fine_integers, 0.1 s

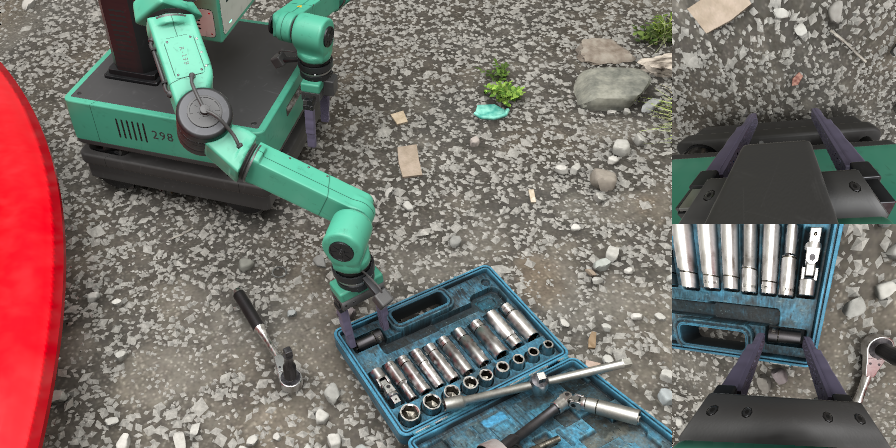R 495 -451 51, 15 0 -99, -70 -71 -11, 56. L 269 -23 137, 0 0 -100, 0 -100 0, 80. Camera 715 -1266 1132, -23 68 -70, 96 29 -2
49500,-45139,5051,-28430,11694,-2074,5569,26917,-2258,13670,-31390,-20,36,8000

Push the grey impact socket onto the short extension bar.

49427,-45175,4553,-28442,11696,-2086,5569,26917,-2249,13659,-31400,-21,23,8000
